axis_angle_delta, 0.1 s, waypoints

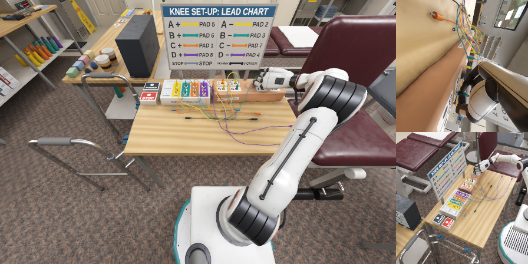R 786 -232 92, 89 10 -45, -9 100 4, 1, tips 22 51 155, 25 82 158, 9 64 89, -14 62 79, -31 60 72. Base. Head 0 54. Camera 15 155 625, 58 0 -81, 0 -100 0

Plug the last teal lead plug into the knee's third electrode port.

position: 0.0 0.0 0.1; rotation: -0.12 0.99 -0.02 0.4; gripper: 0.6; thumb: 0.2 -0.3 0.0; index: -0.1 0.5 -0.1; middle: 0.0 -0.4 1.2; ring: 0.0 -0.4 1.0; little: 0.1 -0.4 0.9
base: 0.0 0.0 0.0
head: -0.6 -0.3
